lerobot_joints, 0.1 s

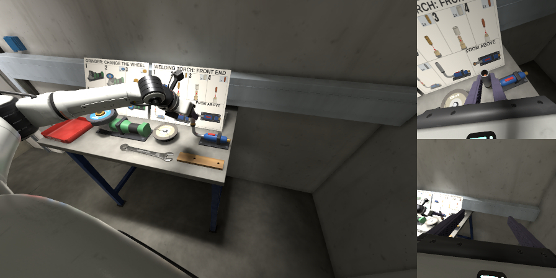R joints 23 86 33 140 -88 67 42, 404 -245 468, 88 37 -29, 37 -93 -9, 128. L joints 77 67 -80 109 -126 58 47, 602 323 142, 68 -4 -73, -6 -100 0, 24. Torso joints 386. Base. Head 25 43. Camera 145 35 510, 66 31 -69, 42 -91 0
{"right_j1.pos": 23.3, "right_j2.pos": 85.7, "right_j3.pos": 33.3, "right_j4.pos": 140.5, "right_j5.pos": -87.9, "right_j6.pos": 66.6, "right_j7.pos": 42.4, "right_grip.pos": 100, "left_j1.pos": 77.3, "left_j2.pos": 66.6, "left_j3.pos": -80.1, "left_j4.pos": 108.8, "left_j5.pos": -125.6, "left_j6.pos": 57.6, "left_j7.pos": 47.2, "left_grip.pos": 19, "t1.pos": 386.2, "forward.pos": 0.0, "left.pos": 0.0, "turn_left.pos": 0.0, "pan.pos": 24.9, "tilt.pos": 43.4}

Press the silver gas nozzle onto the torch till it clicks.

{"right_j1.pos": 23.2, "right_j2.pos": 85.8, "right_j3.pos": 33.2, "right_j4.pos": 140.4, "right_j5.pos": -88.0, "right_j6.pos": 66.4, "right_j7.pos": 42.4, "right_grip.pos": 100, "left_j1.pos": 78.0, "left_j2.pos": 66.3, "left_j3.pos": -82.8, "left_j4.pos": 108.0, "left_j5.pos": -126.4, "left_j6.pos": 55.7, "left_j7.pos": 48.2, "left_grip.pos": 0, "t1.pos": 386.2, "forward.pos": -0.2, "left.pos": 0.0, "turn_left.pos": 0.0, "pan.pos": 24.8, "tilt.pos": 43.4}
